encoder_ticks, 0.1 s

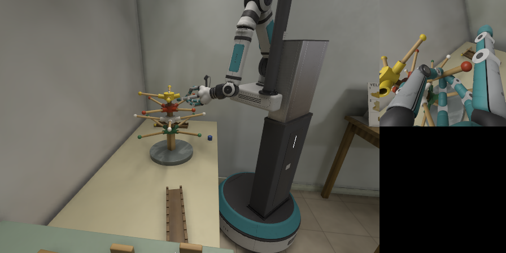R joints -90 28 140 -112 68 -20, 271 435 299, 85 42 -30, -20 -26 -94, 6, tips 0 -11 145, 99 -32 141, 6 9 145, -7 9 145, -89 -29 145. Torso joints 700. Base. Camera -560 1008 576, 75 -52 -41, -57 -82 0
1019,2365,3636,776,2817,1816,6,0,-11,145,99,-32,141,6,9,145,-7,9,145,-89,-29,145,700,0,0,2048

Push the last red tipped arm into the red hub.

1022,2365,3636,761,2811,1822,18,0,18,121,99,-33,140,-6,-15,125,6,-15,125,-89,-29,145,700,0,0,2048
